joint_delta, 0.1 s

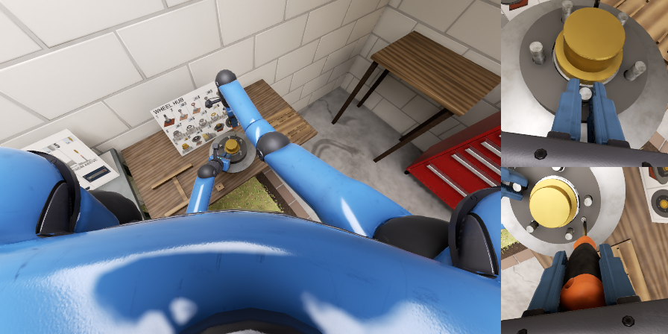R joints -34 53 43 -1 -97 98, 607 130 264, 1 -2 -100, 90 44 0, 33. L joints -3 -17 106 12 -43 164, 485 160 130, 72 -19 -67, -25 -97 0, 13. Torso joints 823. Base. Camera 89 4 917, 40 3 -92, 8 -100 0

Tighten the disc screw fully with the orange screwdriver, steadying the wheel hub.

R497498501495504252467 L502500500501499498487 B500500500
